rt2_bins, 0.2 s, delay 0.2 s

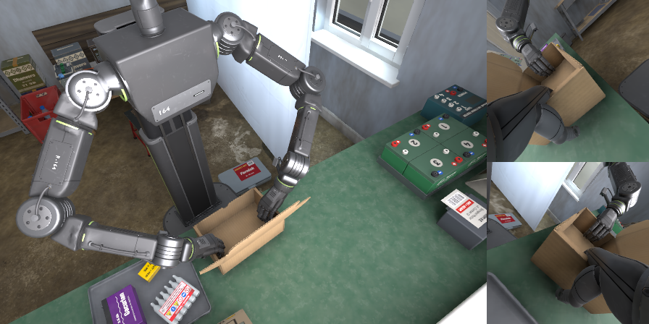R 396 -159 776, 1 0 -100, 2 100 0, 26, tips 13 21 104, 18 59 105, 3 59 105, -11 60 102, -23 60 92. L 408 77 778, 1 2 -100, 2 100 2, 31, tips 13 -23 104, 17 -65 105, 3 -67 104, -10 -66 102, -23 -72 92. Base. Camera 787 -253 1616, -55 36 -75, 62 78 -8

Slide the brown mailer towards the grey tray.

0 128 128 128 128 128 128 116 128 128 128 128 128 128 128 128 128 128 128 128 128 129 128 128 128 128 128 128 128 112 128 128 128 128 131 128 128 130 128 128 130 128 128 129 128 128 128 128
